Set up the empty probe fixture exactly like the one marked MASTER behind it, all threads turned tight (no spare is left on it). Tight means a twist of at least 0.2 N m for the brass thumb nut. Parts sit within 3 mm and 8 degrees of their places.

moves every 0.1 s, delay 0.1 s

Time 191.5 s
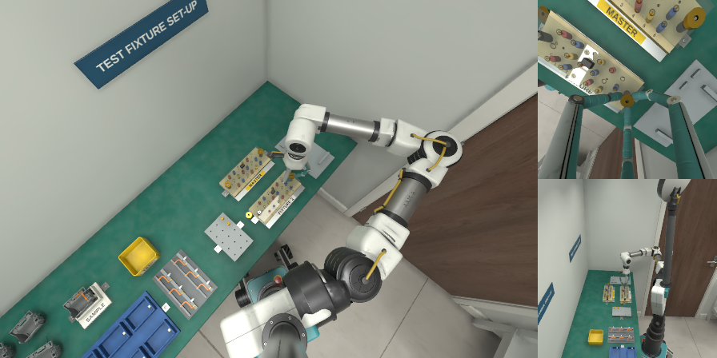C569 R521723341500600500572500569019t500484699i513508699m487509699e607646326

R499498499500570500500t500518494i479487491m520485491e502498498
R499498499501570500500m520484490
R499498499501571500500
R499498499500571500500
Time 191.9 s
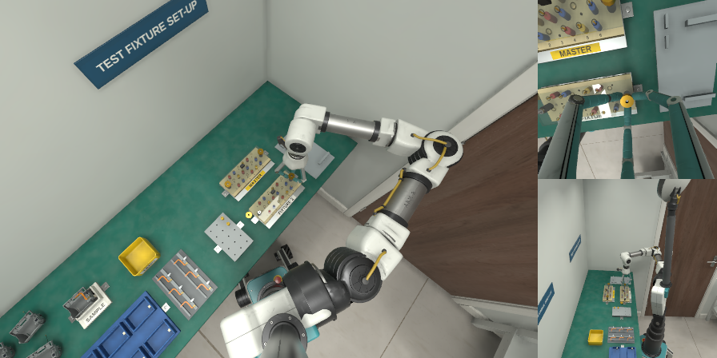C569 R520723341500600500599500485019t500484699i513508699m486509699e608646326

R499498499500571500500e503499498
R499498499500571500500
R499498499500571499500
R499498499500570500500
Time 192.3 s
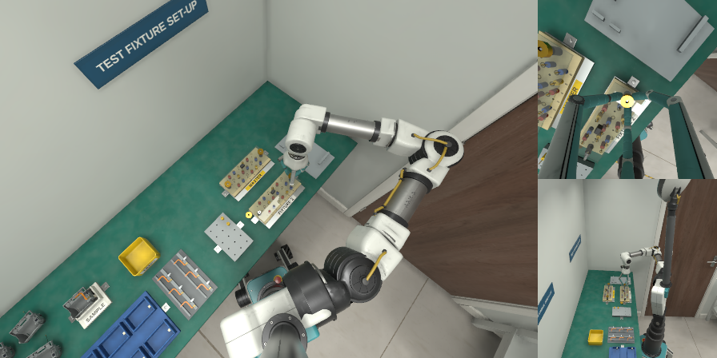C569 R521723341500600500565500424019t500484699i513508699m487509699e608645326

R499498499500570500500e500499499
R499498499500570500500
R499498499500571500500t500517494i481486491m519484491
R499498499500571500500e502498498
